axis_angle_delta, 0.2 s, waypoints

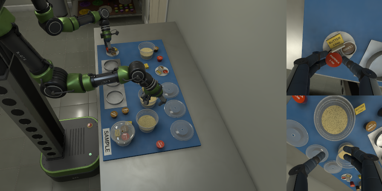R 602 -241 150, 11 13 -99, -85 53 -2, 45, tips 0 -31 145, 12 31 146, -12 31 146. L 402 353 42, 0 0 -100, 16 -99 0, 31, tips 0 25 145, 12 -24 146, -12 -24 146. Base. Camera 425 -848 985, 12 61 -78, 98 -17 2

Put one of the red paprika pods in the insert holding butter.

right position: 0.0 0.0 0.0; gripper: 4.5; thumb: 0.0 0.0 0.0; index: 0.0 0.0 0.0; middle: 0.0 0.0 0.0
left position: 0.0 0.0 -0.1; gripper: 1.7; thumb: 0.0 -0.3 -0.1; index: 0.0 0.2 0.0; middle: 0.0 0.2 0.0
base: 0.0 0.0 0.0
